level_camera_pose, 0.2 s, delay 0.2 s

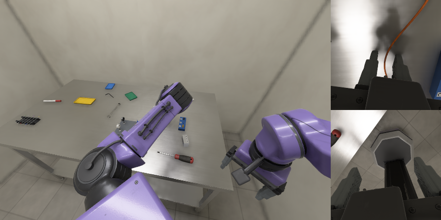R 221 385 132, 0 100 0, 64 0 -77, 94. L 15 641 625, 0 100 0, 91 0 -42, 28. Base. Camera 653, 0 67 74, 100 0 0
R555596283500600500564500423094 L504660406500600500591500458028 B500500500

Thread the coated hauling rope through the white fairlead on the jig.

L504660407500600500591500458011
